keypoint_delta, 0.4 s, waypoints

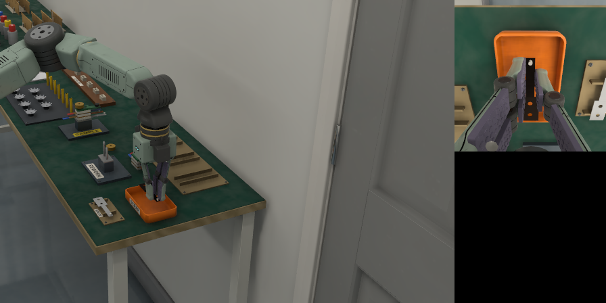R -121 811 1326, 0 100 0, -86 0 -50, 9. Camera 867, 3 47 88, 100 -6 0

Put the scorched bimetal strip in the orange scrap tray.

R500525500497499498505499503
